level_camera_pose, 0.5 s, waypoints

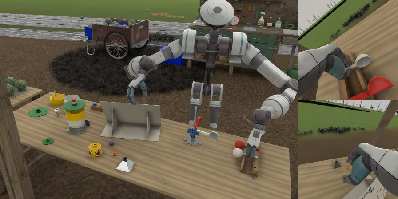R -52 743 1464, 20 93 -31, -85 1 -52, 50, tips 21 23 153, 30 93 154, 6 93 154. L 636 1025 1295, 0 100 0, 41 0 91, 6, tips 21 -46 153, 29 -72 155, 6 -73 154. Base. Camera 1085, 1 45 89, 100 -1 0
R487686616520593469415501448050t500500500i500500500m500500500 L659756574500600500541500591006t500500500i500500500m500500500 B500500500

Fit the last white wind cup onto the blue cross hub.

L659752574500600500541500591000t503472489i500519492m500509496
